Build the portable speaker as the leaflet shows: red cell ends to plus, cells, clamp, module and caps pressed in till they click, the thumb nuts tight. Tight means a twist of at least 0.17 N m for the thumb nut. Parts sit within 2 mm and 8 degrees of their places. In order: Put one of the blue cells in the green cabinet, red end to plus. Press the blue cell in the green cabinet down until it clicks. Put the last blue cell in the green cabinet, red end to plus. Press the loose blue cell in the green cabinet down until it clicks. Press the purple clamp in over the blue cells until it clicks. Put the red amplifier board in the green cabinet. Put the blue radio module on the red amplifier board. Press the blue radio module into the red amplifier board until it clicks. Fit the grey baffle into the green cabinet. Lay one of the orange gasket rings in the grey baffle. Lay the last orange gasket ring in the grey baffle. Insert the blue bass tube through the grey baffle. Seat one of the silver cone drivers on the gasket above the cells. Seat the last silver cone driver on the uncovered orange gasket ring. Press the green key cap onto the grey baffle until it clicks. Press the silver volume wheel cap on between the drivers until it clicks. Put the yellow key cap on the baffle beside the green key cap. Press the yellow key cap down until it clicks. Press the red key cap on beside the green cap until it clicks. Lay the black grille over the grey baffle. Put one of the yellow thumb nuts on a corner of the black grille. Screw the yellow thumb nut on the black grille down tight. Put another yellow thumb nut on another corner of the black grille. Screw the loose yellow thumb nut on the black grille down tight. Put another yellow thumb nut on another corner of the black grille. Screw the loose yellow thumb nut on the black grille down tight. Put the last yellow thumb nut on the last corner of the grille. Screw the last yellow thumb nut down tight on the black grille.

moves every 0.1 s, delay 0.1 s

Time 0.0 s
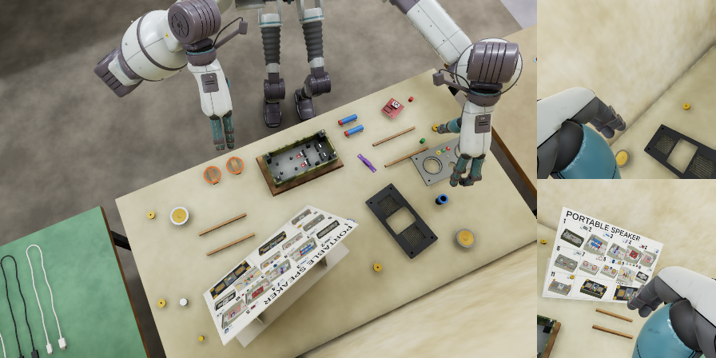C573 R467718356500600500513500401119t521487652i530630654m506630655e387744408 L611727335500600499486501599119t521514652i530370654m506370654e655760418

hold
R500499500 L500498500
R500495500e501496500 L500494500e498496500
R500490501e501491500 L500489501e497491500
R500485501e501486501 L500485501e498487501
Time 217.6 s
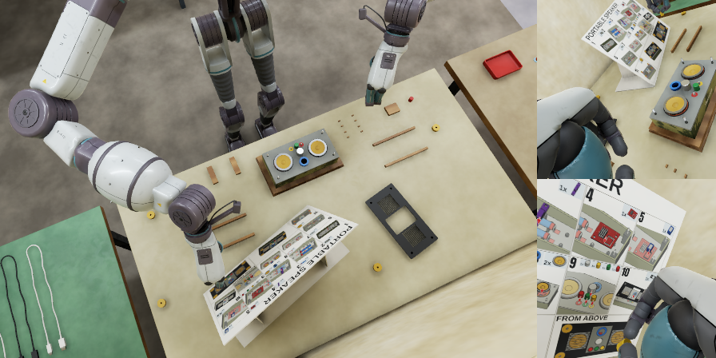C573 R460766269500600500510500401000t525542634i527570636m509556579e358711355 L571750392500600499519500598004t524459633i526424636m509446593e627702520

R518501531500501500500
R518502532
R518501531
R518501531501501500500
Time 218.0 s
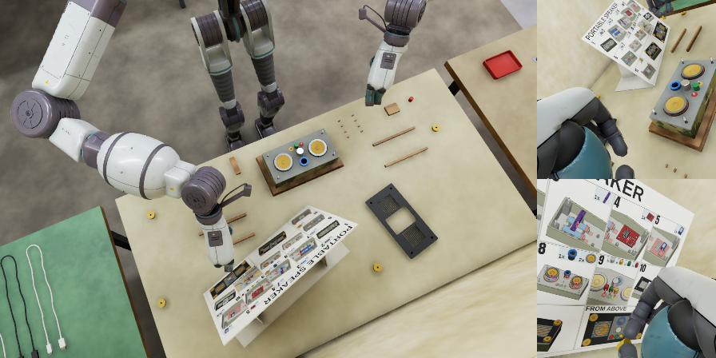C573 R468767282500600499509499400000t525542634i527570636m509556579e360714356 L571750392500600499519500598004t524459633i526424636m509446593e627702520

R518501530
R518500530500501500500e508506498
R519501531
R519501531501501501500
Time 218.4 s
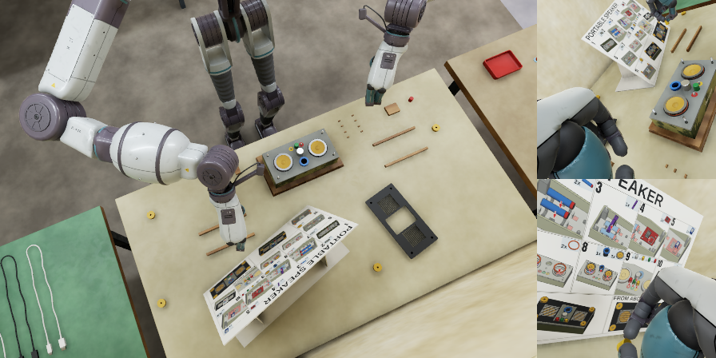C573 R474767294500600499507499400000t525542634i527570636m509556579e362716356 L571750392500600500519500598004t524459633i526424636m509446593e627702520

R518501531501501501500
R518501531
R517501531
R518501531501501500500e515510497
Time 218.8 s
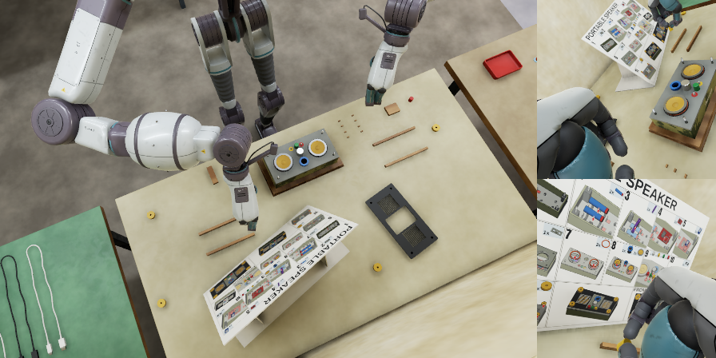C573 R483767309500600500506500400000t525542634i527570636m509556579e368722356 L571750392500600500519500598004t524459633i526424636m509446593e627702520

R518501530e517510497
R519500530500501500500e518512498
R519500531e520513498
R518501531e521514498
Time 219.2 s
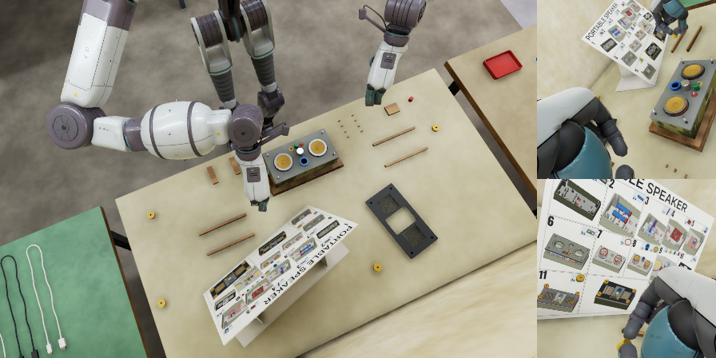C573 R489767321500600500505500400000t525542634i527570636m509556579e373726355 L571750392500600499519500598004t524459633i526424636m509446593e627702520

R518501530501501501500e522514499
R518501530e524514500
R518500531e524514500
R518502532500501501500e525515501
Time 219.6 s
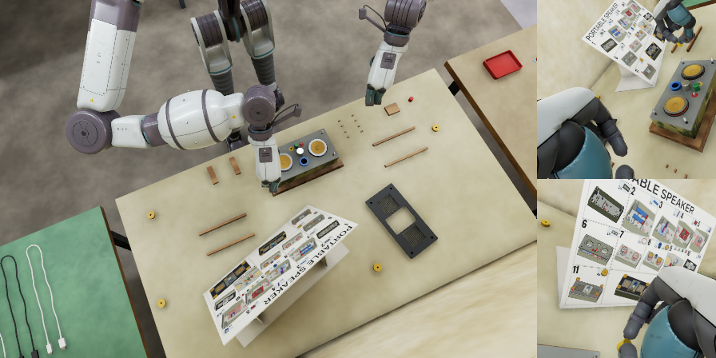C573 R498768336500600500504500400000t525542634i527570636m509556579e385734355 L571750392500600499519500598004t524459633i526424636m509446593e627702520

R518501531e526514501
R519501530e526514502
R518504531e527516503
R518503529500501500500e527515504
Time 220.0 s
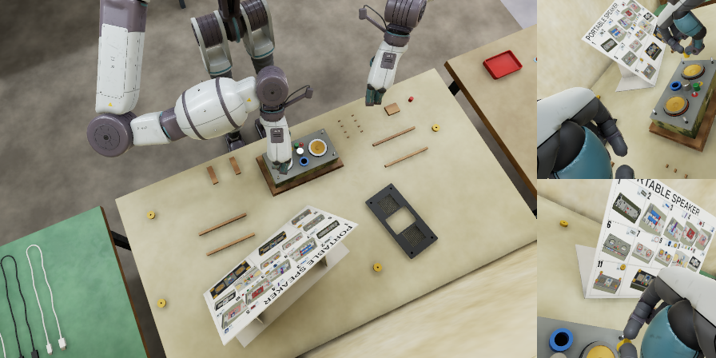C573 R506769350500600500503500400000t525542634i527570636m509556579e396740357 L571750392500600500519500598004t524459633i526424636m509446593e627702520

R516509526e522514506
R513515521e516513508
R507517513e507509507
R502514505e501505504
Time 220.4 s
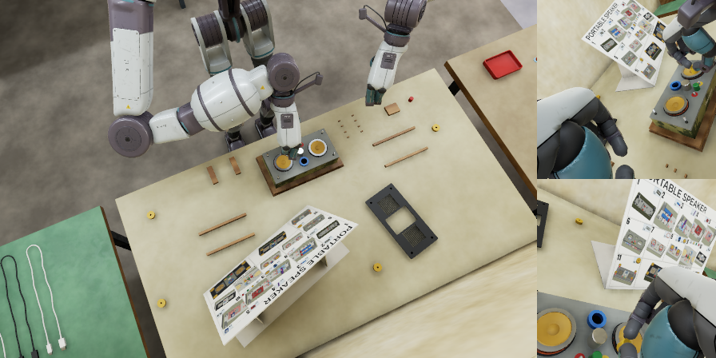C573 R511772359500600500502500400000t525542634i527570636m509556579e403744359 L571750392500600500519500598004t524459633i526424636m509446593e627702520

R499508500
hold
hold
hold
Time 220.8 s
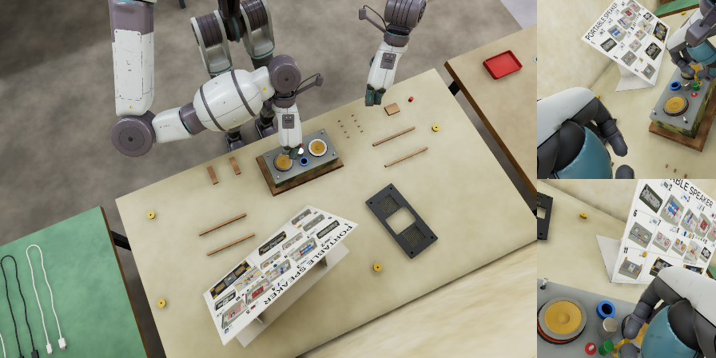C573 R512776361499600500502500400000t525542634i527570636m509556579e403746360 L571750392500600499519500598004t524459633i526424636m509446593e627702520

hold
R500501500501500499500
R500502499503500499500
R500502499503500499500
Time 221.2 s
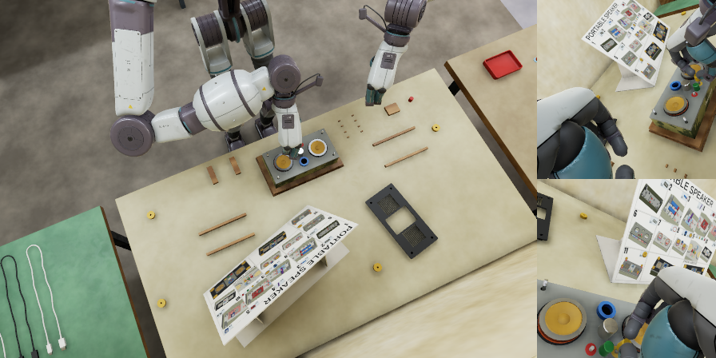C573 R512777361500600501502501400000t525542634i527570636m509556579e402746360 L571750392500600499519500598004t524459633i526424636m509446593e627702520

R500502499502500499500
R500502500502501499500
hold
R500502500501500500500
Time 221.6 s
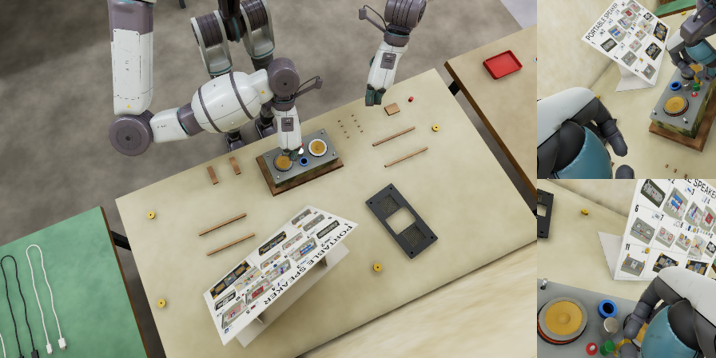C573 R512777361501600505501505400000t525542634i527570636m509556579e401746361 L571750392500600499519500598004t524459633i526424636m509446593e627702520

R500504500
R500504500
R500504500t501510495i502493497
R500504500
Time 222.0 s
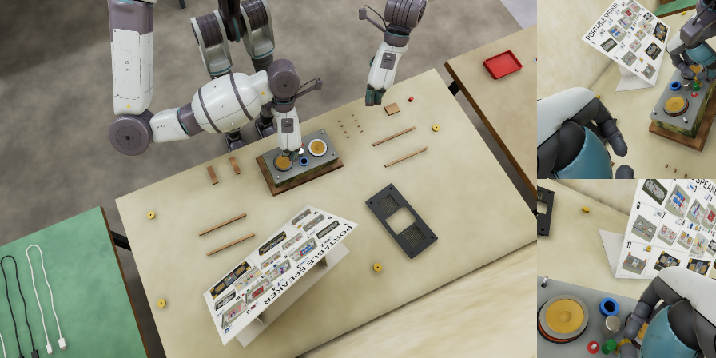C573 R512779360501600505501505400000t525542634i527570636m509556579e401747361 L571750392500600499519500598004t524459633i526424636m509446593e627702520

R500504500
R500503500
R500502500
R500503500
